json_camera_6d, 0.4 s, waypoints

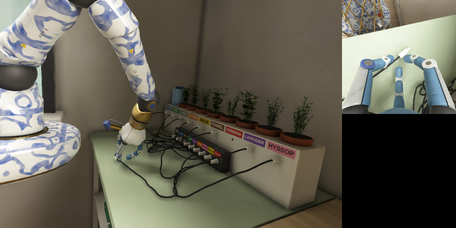R -175 150 718, -43 77 47, 35 -34 87, 26, tips 0 -21 147, 18 10 146, -18 11 146. Base. Camera 321, 8 -98 -17
{"arm": {"position": [-0.175, 0.150, 0.718], "rotation": [-0.834, -0.538, 0.123, 0.348, -0.341, 0.873], "gripper": 0.026, "thumb": [0.000, -0.021, 0.147], "index": [0.018, 0.010, 0.146], "middle": [-0.018, 0.011, 0.146]}, "base": [0.000, 0.000, 0.000]}

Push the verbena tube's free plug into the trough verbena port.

{"arm": {"position": [-0.184, 0.164, 0.727], "rotation": [-0.840, -0.531, 0.116, 0.339, -0.346, 0.875], "gripper": 0.026, "thumb": [0.000, -0.021, 0.147], "index": [0.019, 0.010, 0.146], "middle": [-0.018, 0.011, 0.146]}, "base": [0.000, 0.000, 0.000]}
